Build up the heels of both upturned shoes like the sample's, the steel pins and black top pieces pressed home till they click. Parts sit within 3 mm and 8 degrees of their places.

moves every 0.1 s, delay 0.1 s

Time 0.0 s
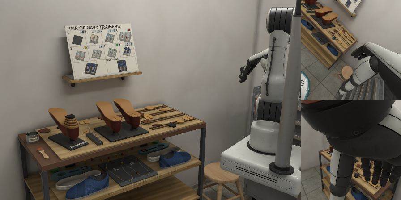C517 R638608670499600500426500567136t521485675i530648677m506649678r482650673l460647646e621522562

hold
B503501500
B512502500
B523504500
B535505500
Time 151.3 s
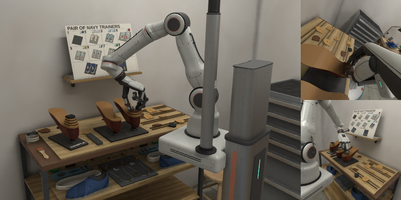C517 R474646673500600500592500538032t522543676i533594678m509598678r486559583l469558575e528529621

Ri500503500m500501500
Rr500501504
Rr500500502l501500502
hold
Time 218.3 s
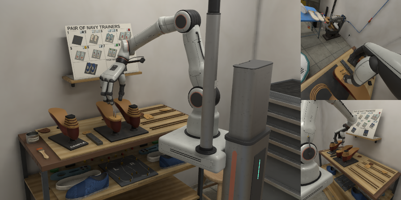C517 R451629657500600500441499419056t521528676i534605678m509605678r486557593l470555584e539526625

B505521500
B509536500
B511547500
B513553501
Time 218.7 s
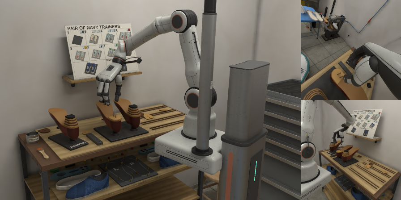C517 R444629652499600499441499419056t521527676i534605678m509605678r486557593l470555584e532526620

B513554501
B512549500
B510540500
B507527500
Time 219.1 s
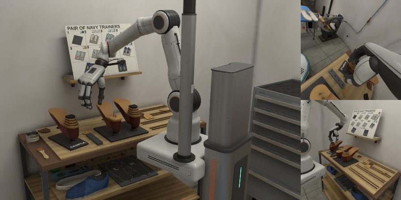C517 R423629638500600500441500419056t521528676i534605678m509605678r486557593l470555584e512526606

B503512500
hold
hold
hold
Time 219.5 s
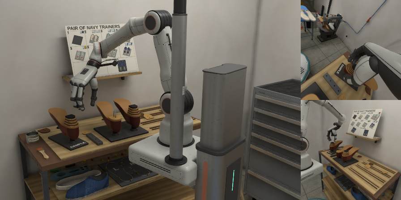C517 R418629634500600500441500419056t521527676i534605678m509605678r486557593l470555584e506526602

hold
hold
hold
hold
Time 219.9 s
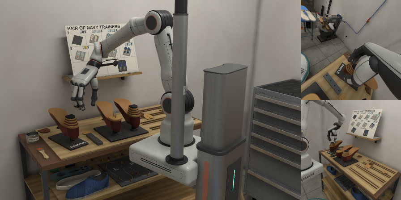C517 R418629634500600500441500419056t521528676i534605678m509605678r486557593l470555584e506526602

R498499502500504500500t500504500i500496500m500496500
R494498504500508500500t500510500i500490500m500490500
R488497507500514500500t500507500i500493500m500493500
R483497510501521501500i500499500m500499500r500500499l501500499
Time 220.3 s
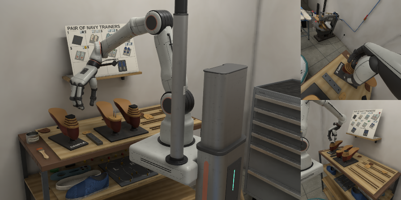C517 R414629636500600499431500427041t522535676i534597678m509597678r486557593l470555584e506526602

R479497513501526501500i500498500m500498500r500500501l501500500
R478497514501528501500t500503500i500496500m500496500
R478498513501527501500t500504500r500500501
R478498512501527502500t500501500i500499500m500499500
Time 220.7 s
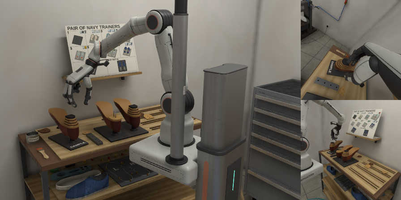C517 R406628641501600499410501456037t522536677i534595678m509595678r486557594l470555584e507526601

R480499512502526502500t500505499i500497499m500498499r500500498l500500499
R481500511502524502500t500501500i500499500m500499500r499500500l500501500
R482501510501522502500t500502500i500498500r500500499
R484501509501520501500t500506499i499497500m500497500r500500497l500501498
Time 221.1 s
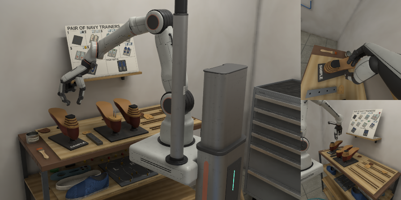C517 R396629647501600499400501496032t522540676i534593678m509593678r486557593l470556584e506525599

R486501508501518501500t499500500i500501500m500501500r500500501l500499500
R486500507501517501500m500501500r500500501l500499501
R487500506501516501500
R489500506501514501500
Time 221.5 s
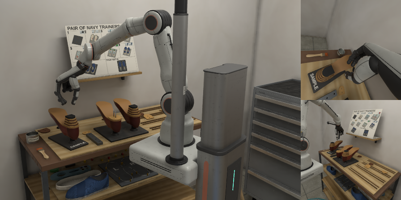C517 R390630650501600499402501520031t521541676i534593678m509593678r486557594l469555584e504526599

R490501506501513501500
R490501505501513501500
R490500505501513501500
R491499505501512500500
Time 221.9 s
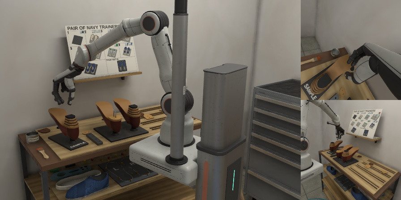C517 R385631653500600499408500540032t521540676i534593678m509593678r486557594l469555585e502527599

R492500505501512500500
R491501506501513500500
R490500506501514500500
R490500507500515500500
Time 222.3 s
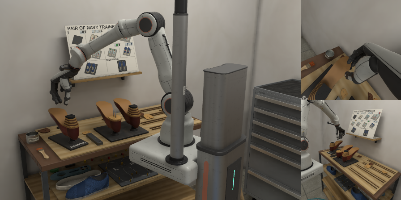C517 R380631655500600499419501559032t521540676i534593678m509593678r486557594l469555585e496528599

R489500509500517501500
R487500511501519500500
R485500513501523499500
R483500515501526500500
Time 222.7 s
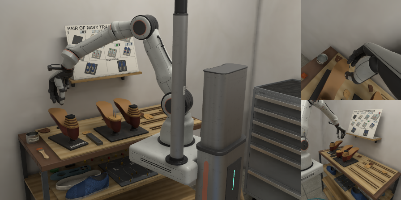C517 R373632660500600498441501580032t521540676i534594678m509593678r486557594l469555585e488532601

R483500518501527500500
R483501519501528499500
R485502520502528500500
R485504519502528500500
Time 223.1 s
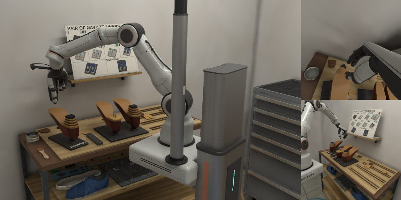C517 R366632668499600499474501597032t521540676i534594678m509593678r486557594l469555585e477540603

R487506519501527500500
R488509519501526500500
R492512517501524500500
R496516515501522500500
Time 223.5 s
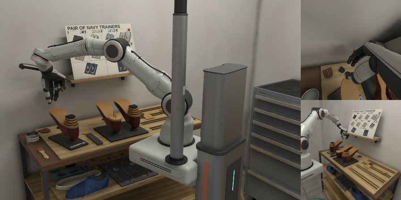C517 R359636677499600501519499598032t521540676i534594678m509593678r486557594l469555585e457561609

R502524515500519499500
R508533516498515499500
R513539516497508498500
R515542515
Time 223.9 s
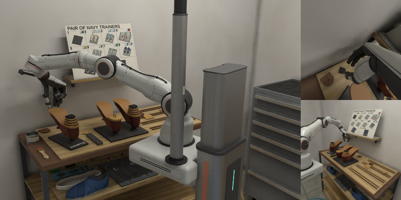C517 R361647683500600500540500592032t521540676i534594678m509593678r486557594l469555585e450576614

R514541513498499499500
R513538511498497500500
R509530508499497500500
R506520504500498500500
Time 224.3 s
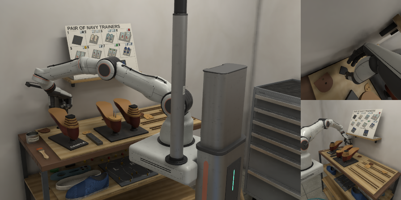C517 R366666689502600497537502593032t521540676i534594678m509593678r486557594l469555585e451579618

R503510501
hold
R502499500
hold
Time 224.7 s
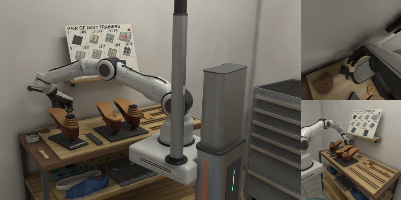C517 R367669689502600497537502593032t521540676i534594678m509593678r486557594l469555585e451579618

hold
R501501501
R501504501
R501509501500500501500
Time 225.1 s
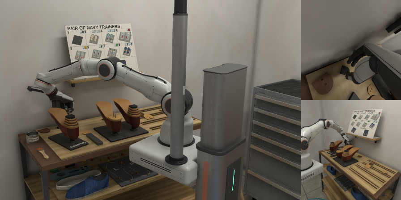C517 R367670689502600497537502593032t521540676i534594678m509593678r486557594l469555585e451579618

R500514501
R501514500
R501509500i500499500m500499500
R501503500t500504500i500496500m500495500
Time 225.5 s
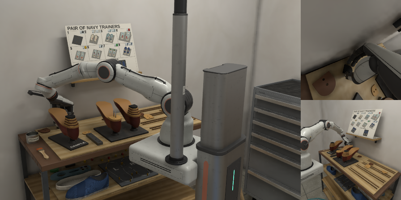C517 R367676689502600497537502593032t521540676i534593678m509593678r486557594l469555585e450582619

R502501500
Ri500495500m500495500
Rt500504500i500495500m500501500
Rt500504500i500495500
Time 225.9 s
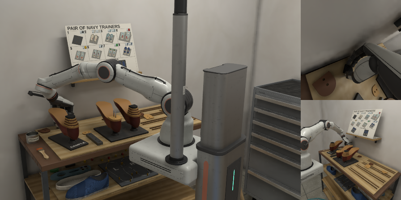C517 R367676690501600497537502593026t521542676i534589678m509590678r486557594l469555585e450582619

R501501499t500504500i500495500
Rt500505500i499500500
Rt501506500
Rt501506500
R502500500t501507500
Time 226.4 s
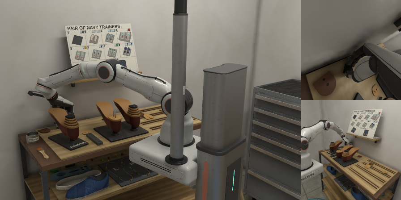C517 R366676689501600497537502593023t521545677i533588679m509592678r486557594l469555585e450582619

Rt501508499i500499499
R502500500t500507499
R502499500t500507499
R502498501t500505498i500498500m500498499l501500499
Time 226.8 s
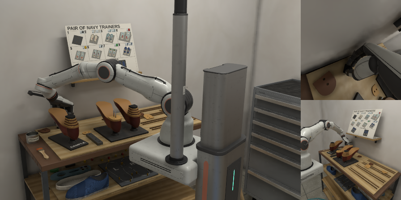C517 R366676689501600497537502593017t521551677i533587678m509592678r486557594l469555585e450582619

R502497501t501508497i500496499m500495498r500500497l501501497
R501495500t501512496i499494499m499493498r500500496l501501496
R501494500t501512496r500500496
R501494500r500500496l501501496
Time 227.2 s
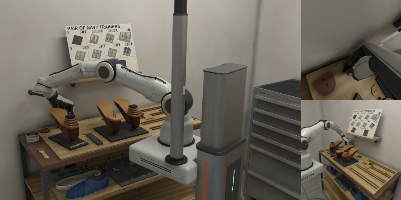C517 R367675690501600497537502593015t521553676i533586678m509592678r486557591l470556582e450582619

R502496500m500493497r500500496
Rr500500496l501501497
Rr500501496l500501497
R501499500
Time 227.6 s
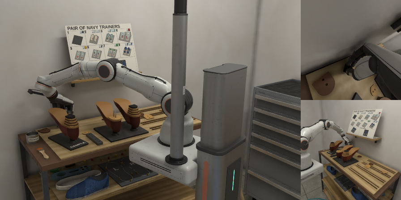C517 R367674690501600497537502593014t521553676i533585678m509593678r486557586l470557578e450581619

Rr500501496l500501497
R504495501
R509490502501501501500r499501497l500501497
R519485505502502502500
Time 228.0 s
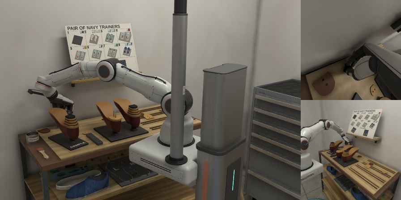C517 R367673690502600497537502593014t521553676i533585678m509593678r486558582l470558575e450580619

R531482506502503502500r499502498
R539482502504505503500
R542485495506506503500
R541485484508506502500r500502499
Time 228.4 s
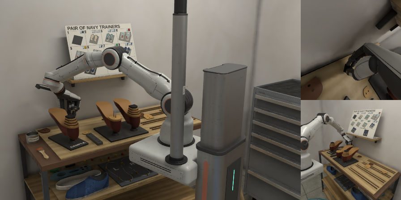C517 R378667692497600502541500591014t521553676i533585678m509593678r486560580l469559573e458564618

R540483474510508501500
R535477469509509500500
R529469469507509498500
R526462475504510497500
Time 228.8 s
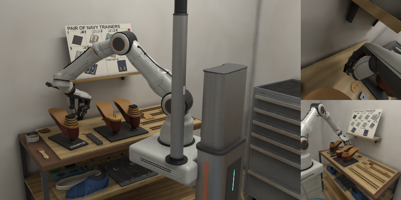C517 R397657681495598517552488584014t521553676i533585678m509593678r486561580l469559572e471545606

R527458484501511498500
R531457494498511498500
R537460502496511498500
R543469508496511499500
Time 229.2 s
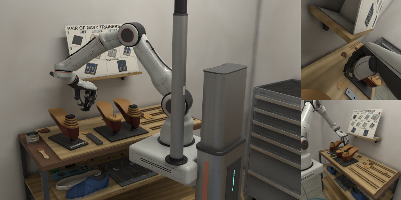C517 R410639676499598519564486575014t521553676i533585678m509592678r486561580l469559572e482536603

R549480513496511500500
R553490515495510501500
R554496516496509501500
R554499515497508501500
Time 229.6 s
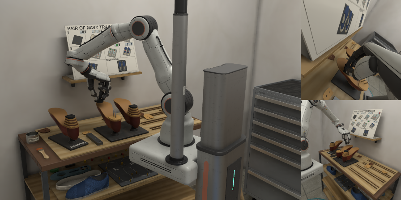C517 R431632681499599512575492565014t521553676i533585678m509592678r486561580l469559572e495530603

R554501515498507500500
R554502515498506500500
R554503514498505500500
R554505514498505500500
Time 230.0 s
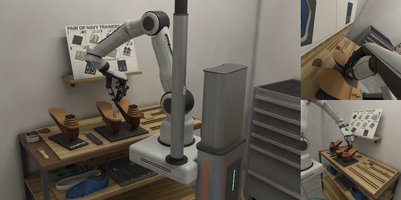C517 R451633687498600509581496559014t521553676i533585678m509592678r486561580l469559572e504527602

R553508514498504499500
R550513514498503499500
R548518513498503499500
R542526511498503499500
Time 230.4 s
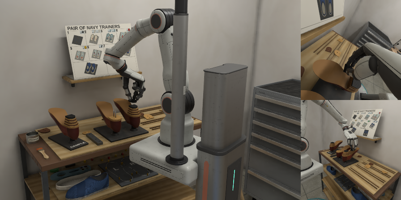C517 R474637693498600505584499554014t521553676i533585678m509592678r486561580l469559572e512524600

R537534510498502499500
R533541510498501499500
R530543510499501498500
R527543510
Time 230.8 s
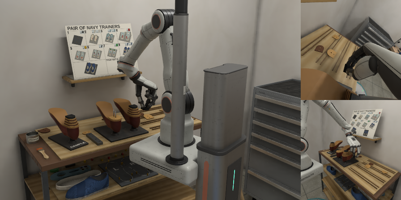C517 R492654697498600501586501552014t521553676i533585678m509592678r486561580l469559572e512526609

R522541509500500499500
R516535506500500499500
R509524504
R503512502
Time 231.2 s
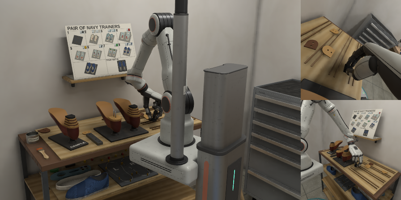C517 R501671701499600500586501552014t521553676i533585678m509592678r486561580l469559572e509530618

R501504500
R500500500
hold
hold
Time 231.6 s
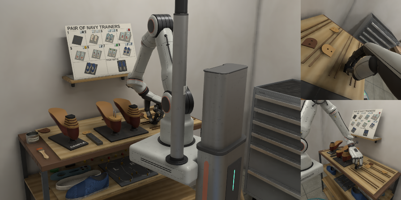C517 R502673701500600500586500552014t521553676i533585678m509592678r486561580l469559572e508531619

hold
hold
R499499499
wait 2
R501500500
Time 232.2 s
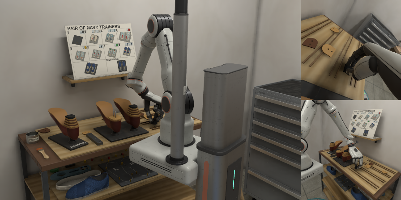C517 R501673701500600500586500552014t521553676i533585678m509592678r486561580l469559572e508531619

R501502500500502500500
R500503500500503500500
R500504500500504500500
R501504500500505500500
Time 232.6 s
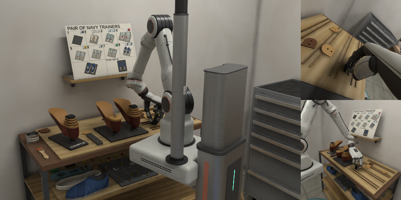C517 R501674701500600500587500549014t521553676i533585678m509592678r486561580l469559572e507532621

R501505500
R500505500500501500500
Rt501505498i500498499m500494498r500499502l501499502
Rt501496500i500503500m500497499r500497509l501499505
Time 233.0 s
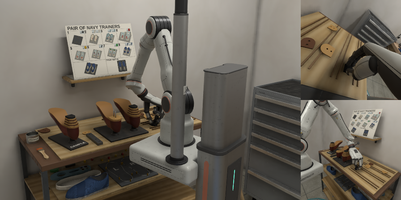C517 R501676701500600500589500545014t520553676i533585678m509592678r486561580l469559572e506533623

Rt501489500i501506500m500499499r500497507l502496508
Rt501488501m500499500r500498511l501498509
Rt500489501i501506501r500499507
R501500499i500502500r500498504l500500504
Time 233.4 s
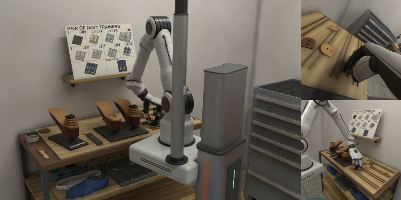C517 R501676701500600500589500545027t521543676i534591678m509591678r486558590l470556582e506533623

Rt500499500i499500500r500500502
Rt500501500i500499500
Rt500502500
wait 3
R500493499m500501500
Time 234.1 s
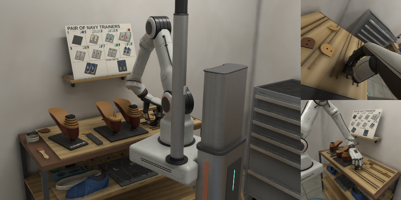C517 R501676701500600500589500545028t521542677i534591678m509591678r486557594l470556584e506533623

R501487498
R505483493
R509483487
R510490485
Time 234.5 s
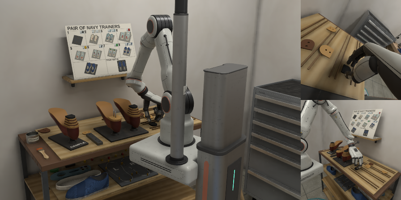C517 R503671699500600500589500545029t521542677i534591678m509592678r486557594l470556584e510530617

R509498487
R505501493
hold
hold
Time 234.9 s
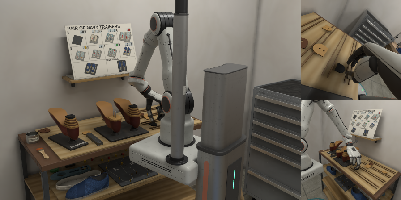C517 R506669695500600501589500545029t521542677i534591678m509592678r486557594l470556584e511528614

hold
Ri500501500
Rt521509499i502518502m500507503r500500502
Rt555533488i504552498m500540507r499500524l501497507
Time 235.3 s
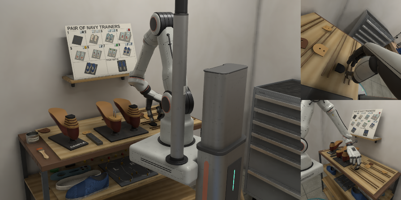C517 R505669695500600500589500545030t525543677i534595679m509593679r486557594l470556584e511528614

Rt570558467i504586480m499586495r494538568l495509540
Rt551576446i502589461m498603475r489611566l482557563
R501499499t505578437i499553469m497577467r490638524l468607536
Rt486550459i499523480r495605482l475606498
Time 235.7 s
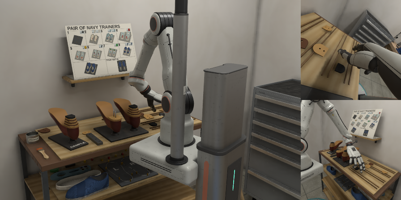C517 R506669695500600500589500545054t598622625i538694648m507700662r476655670l448606649e511528614

Rt489521482i500508492m499514487l491552486
Rt498499501i496492509m499497502r500512489l499513491
Rt498478514i487447535m498448525r501473517l501490507
Rt483459519i487400540m500377510r505400519l510448516
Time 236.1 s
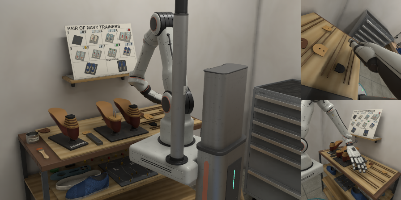C517 R506669695500600500589500545032t583639613i532685657m506698661r476694649l441662633e511528614

Rt465442511i492389522m502366458r510364472l523401489
Rt456442494i499419501m504409433r509394434l524407454
Rt467461489i501461494m502469449r506457433l509447439
Rt482479493m501495484l506487464
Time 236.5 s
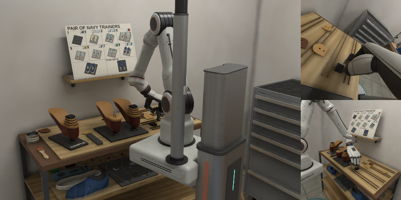C517 R506669695500600500589500545000t541571619i524574679m508563614r486557605l464555599e511528614

Rt492495496i500497499m500499497r500500489l505499491
R500499500t498497499i500496499m500500494l502500495
R496495499499499500500t498497498i500496499
R491488499499497500500
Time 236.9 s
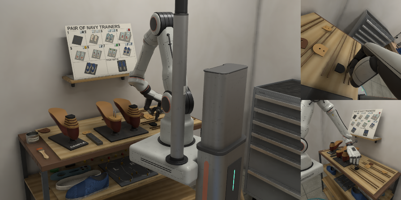C517 R505669695500600500589500546000t533564615i524570677m508562607r486557594l468555586e511528614

R482477499499493500500t498499499
R474469497498490501500t498500500
R468464495498488501500t498500500
R464465493498488500500
